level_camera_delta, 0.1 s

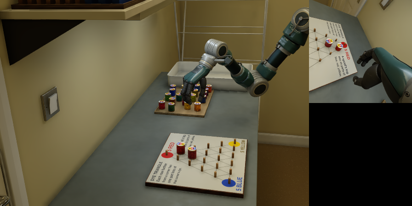R 142 535 1378, -5 100 -3, -86 -6 -50, 38, tips 15 21 124, 24 74 125, 6 74 125, -10 41 66, -21 40 59. Base. Camera 708, -1 37 93, 100 4 0

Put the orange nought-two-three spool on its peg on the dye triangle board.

R509496560501503499501t500500500i500500500m500500500r500499500l501500500 B500500500
